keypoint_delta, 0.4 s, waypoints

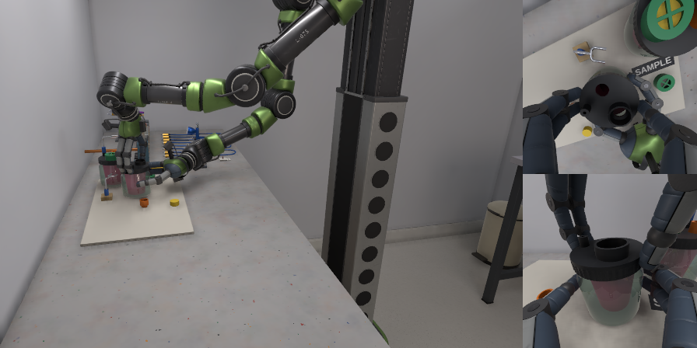R -360 406 1072, -86 18 -47, -48 0 88, 76, tips 0 -46 145, 12 47 146, -12 47 146. L -366 359 1071, 0 100 -1, 19 1 98, 74, tips 0 46 145, 12 -46 146, -12 -45 147. Base. Camera 1312, 1 33 94, 100 -3 0

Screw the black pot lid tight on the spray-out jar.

R494500511513501497513501462t500523497i500482499m500482499 L500501500548499455454500545t500475496i500520498m500519498 B500500500
